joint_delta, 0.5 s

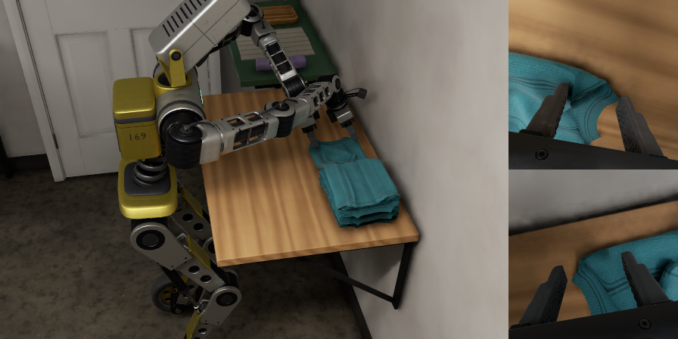R joints 81 -23 -90 26 -118 67 54, 606 118 50, 44 1 -90, 2 -100 0, 60. L joints 101 32 -119 107 72 -59 82, 475 117 36, 32 -3 -95, 0 100 -3, 52. Torso joints 379. Base. Camera 24 -1400 1186, 13 76 -63, 99 -17 0

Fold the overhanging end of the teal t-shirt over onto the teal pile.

R483525475557483470454500 L486514493512461521516500 B500500500
